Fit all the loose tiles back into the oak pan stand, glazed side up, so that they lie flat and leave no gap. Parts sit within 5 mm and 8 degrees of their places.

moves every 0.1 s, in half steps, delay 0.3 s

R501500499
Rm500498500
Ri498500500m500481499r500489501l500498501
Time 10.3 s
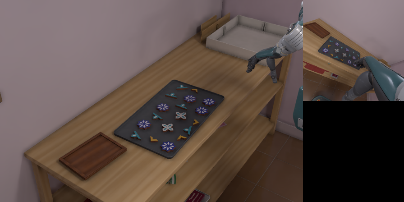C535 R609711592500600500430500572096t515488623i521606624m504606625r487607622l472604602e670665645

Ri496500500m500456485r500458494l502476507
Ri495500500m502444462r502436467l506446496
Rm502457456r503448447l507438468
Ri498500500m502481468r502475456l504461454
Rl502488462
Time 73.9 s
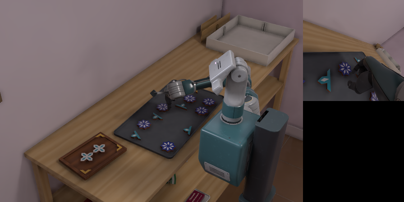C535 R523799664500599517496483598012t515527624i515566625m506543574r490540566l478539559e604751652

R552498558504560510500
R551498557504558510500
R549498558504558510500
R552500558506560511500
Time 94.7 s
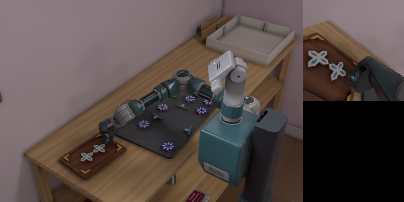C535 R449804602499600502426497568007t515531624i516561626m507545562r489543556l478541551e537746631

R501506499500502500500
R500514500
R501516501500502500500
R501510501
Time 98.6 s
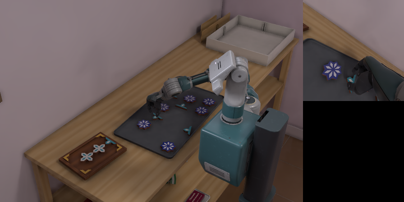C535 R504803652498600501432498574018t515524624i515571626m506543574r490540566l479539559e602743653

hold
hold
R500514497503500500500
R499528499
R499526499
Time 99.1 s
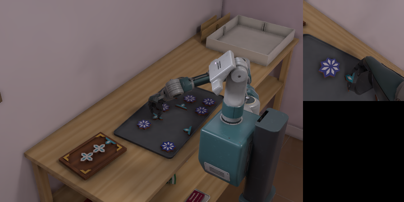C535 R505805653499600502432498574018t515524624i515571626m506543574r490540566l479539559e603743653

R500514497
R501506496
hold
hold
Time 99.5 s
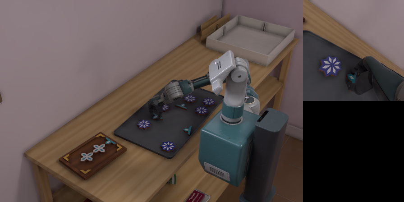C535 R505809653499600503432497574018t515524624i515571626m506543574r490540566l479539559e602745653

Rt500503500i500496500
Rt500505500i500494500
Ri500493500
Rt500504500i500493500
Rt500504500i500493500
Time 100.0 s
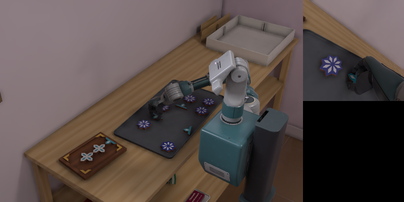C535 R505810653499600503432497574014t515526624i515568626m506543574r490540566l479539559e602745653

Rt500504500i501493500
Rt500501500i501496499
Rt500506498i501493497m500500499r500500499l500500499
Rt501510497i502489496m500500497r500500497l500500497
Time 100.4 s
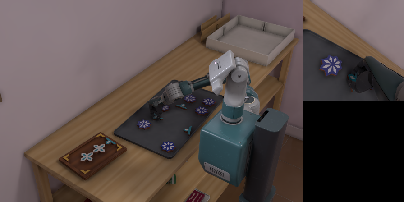C535 R505810653499600503432497574008t515529625i515562627m506544574r490540566l479539559e602745653

Rt501513496i501489496
R500496497i502489497m500500497r500500497
R500484497m500500497r500500497l501501498
R497468494500498500500i502488496m500500497l501501498
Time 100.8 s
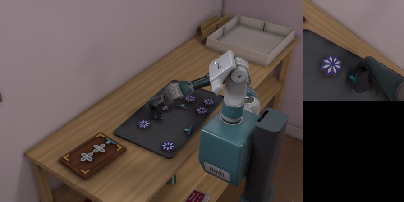C535 R505810653499600503432497574007t515529624i516560625m506544572r490540563l479539557e602745653

R480456483500486500500m500500497r500500497l501501498
R458454469501472499500m500500497r500501497l500500498
R434466450501458499500e452484503
R415482437500446500500t502511497m500500497r500501497l500500498e436486501
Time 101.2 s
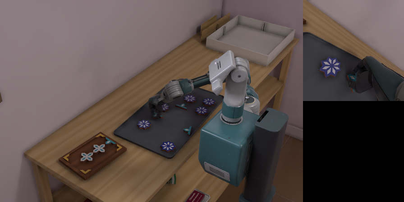C535 R504804652499600502429497571007t515530624i516560626m506544568r490540560l479540555e602743653

R408492430500440500500
R407496429500438500500m500500497r500501498l500501498
R407496429499438501500
R408498430499438501500
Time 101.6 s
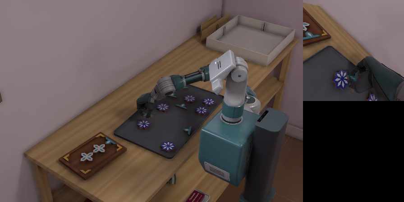C535 R489800642499600502411498545007t515529624i516560626m506544566r490541558l479540553e592741653

R408500430501438501500e410502477
R406500430501438501500
R406498430499438501500
R407500429499440501500
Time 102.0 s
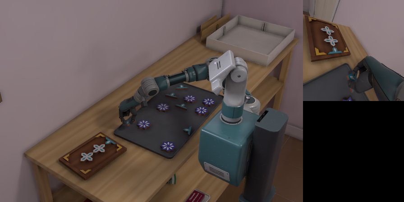C535 R466800626499600502400499495007t516529624i516560625m506544563r490542556l478541551e569741650

R408502430500440500500
R410504432500440500500
R422510442501448501500
R442516456501460501500
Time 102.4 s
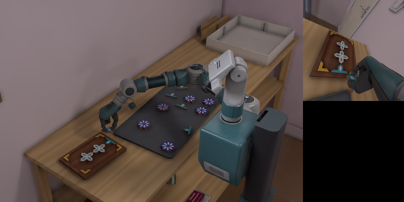C535 R445800611499600500413499451007t516529624i516560625m506544563r490542556l478541551e546746639

R468518473501476501500
R485516484500488503500
R496510496
hold
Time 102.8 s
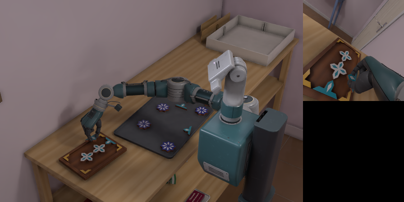C535 R432803602499600499431499428007t516529624i516560625m506544563r490542556l478541551e530751624

hold
hold
R499506496
R496512493501498499500
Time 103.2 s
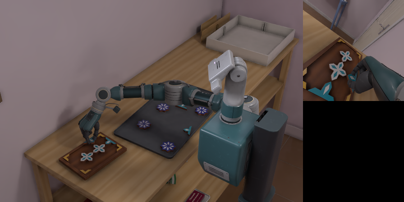C535 R431804602498600499433498426007t516529624i516560625m506544563r490542556l478541551e527752620

R496514496
R497510497
R500508500
R501504499
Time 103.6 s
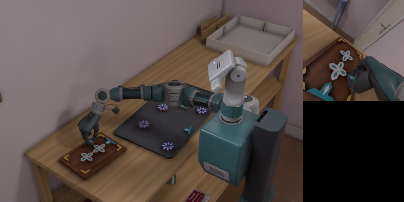C535 R430807601499600499433499425007t516529624i516560625m506544563r490542556l478541551e525753618

R501502499
hold
hold
hold
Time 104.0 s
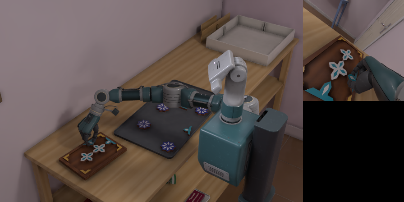C535 R430808601499600499433499425007t516529624i516560625m506544563r490542556l478541551e525754617

Rt500506499i501495499
Rt499500500i500499500
Rt500499500i500501500
Rt500498500i500501500
Rt500498500i499502500
Rt500497500i499503500
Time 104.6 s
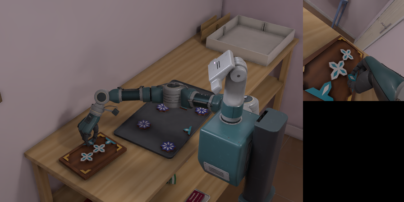C535 R430808601499600499433499425010t516527624i516561626m506544563r490542556l478541551e525754617

Rt500495500i500509499m500500503r500500503l500500502
Rt500497500m500499504r500499504l500499503
Rt499499500i500505500m500498506r500497505l501498506
Rm500499507r500499506
R503492497m500500506l500500503
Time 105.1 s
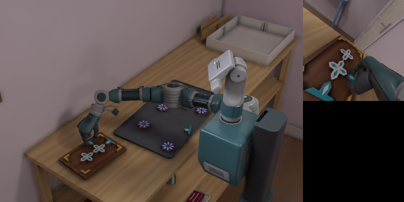C535 R430808601499600499433499425018t516523624i515569625m506544566r490542559l478541553e525754617

R503478497m500500502r500501503l500500502
R516466507500506500500m500501502r500500502l500500502e513480527
R537460523500514500500e544476561
R563468544500522500500e573482585
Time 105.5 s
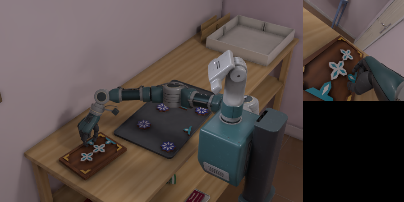C535 R430806601499600499433499425017t515524624i515570626m506543572r490541564l478540557e525753618

R586480558500530500500r500500501e600486595
R599492565500536500500m500500501e613486591
R602496568500536500500e616486577
R600498567500536500500e611486561
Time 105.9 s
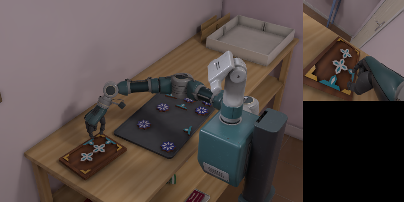C535 R442800610499600500422499437018t515524624i515570626m506543573r490540566l478539559e541748635

R599500565499536499500e610486549
R599500565499536499500e614486539
R600500567500536500500e610488529
R600500567500536500500e616490520
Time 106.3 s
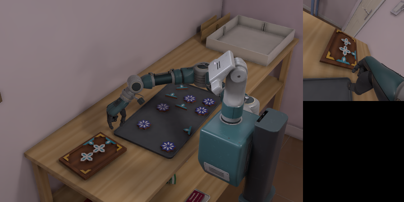C535 R464800625498600500408499461018t515524624i515570626m507543574r490540566l478539559e567745649

R599498568499536499500e613492512
R599498568499536499500
R599500568501536499500
R599500568501536499500
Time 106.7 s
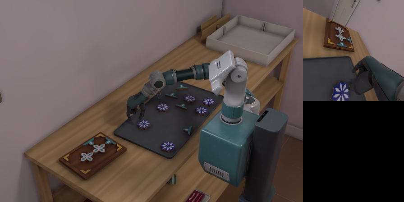C535 R486800640498600500401498487018t515524624i515570626m507543574r490540566l478539559e592742653

R600500567501536499500
R600500567500536500500e595492476
R599498568499536499500
R599500568499536499500
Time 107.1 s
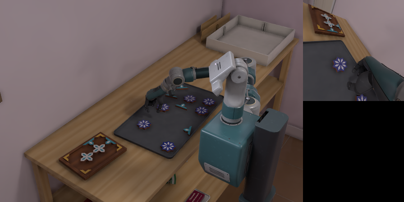C535 R508800655498600501401498514018t515524624i515570626m507543574r490540566l478539559e614742651

R599504568501538499500
R590508563501534499500
R573514548500526500500
R549520533500518500500
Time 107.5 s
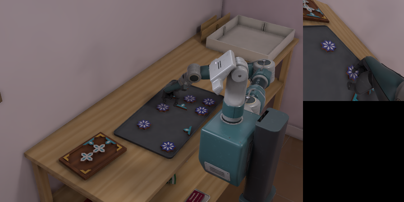C535 R530800670498600501409498541018t515524624i515570626m507543574r490540566l478539559e633741644

R525520517501510499500
R511514506501504499500
R503506500
hold
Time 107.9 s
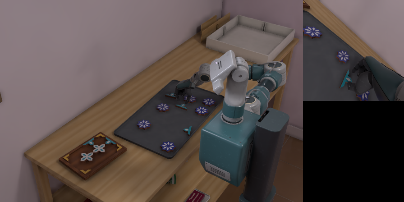C535 R542804678499600501416498554018t515524624i515570626m507543574r490540566l478539559e640741640

hold
R500514497
R500530497
R500528497
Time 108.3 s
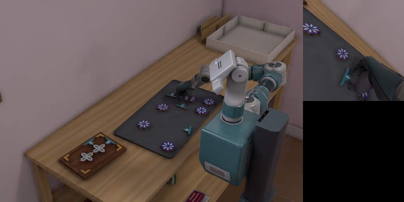C535 R542805679499600502416498554018t515524624i515570626m507543574r490540566l478539559e640741640

R500514497
hold
hold
hold
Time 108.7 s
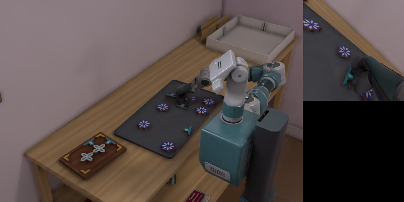C535 R542810679499600502416498554018t515524624i515570626m507543574r490540566l478539559e639741640

R500500497t500505500i500494500
hold
Rt500505500i500494500
Rt500505500i500494500
Rt500504500i501494500
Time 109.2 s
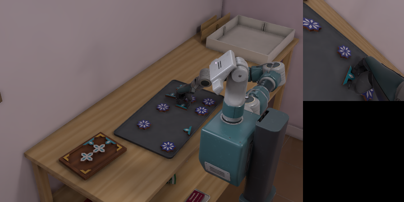C535 R542810679499600502416498554012t515527624i515566626m507543574r490540566l478539559e639741640

Rt500504500
Rt500503499i501495498
Rt501508498i501491497m500500497r500500498l501500498
Rt501512496i501488495r500500497
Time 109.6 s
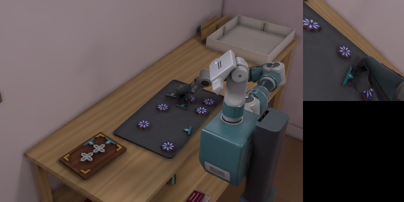C535 R542810679499600502416498554008t515530625i516562626m507543574r490540566l478539559e639741640

Ri501489496m500500497l501500497
R500490497t501513496i502488496m500500497r500500497
R500476497m500500497r500500497l500500498
R492464489501496501500t501512497m500500497r500500497l500500498
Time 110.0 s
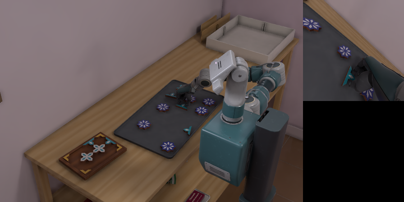C535 R542810679499600502416498554006t515530624i515561625m507543572r490540564l479539557e639741640

R476454470500488500500m500500497r500500497l500500498
R454458447500478500500
R432472426500470500500m500500497r500501497l500501498
R421486415500466500500
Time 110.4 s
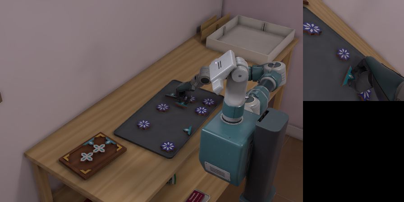C535 R541805677498600502415498552006t515530624i516561625m507544569r490540561l479540555e640741640

R418494409500464500500m500500497l500501498e440500531
R418498409500464500500r499501498e432498531
R418498409500462500500e426500528
R421500409500462500500m500501499l500501499e421504525
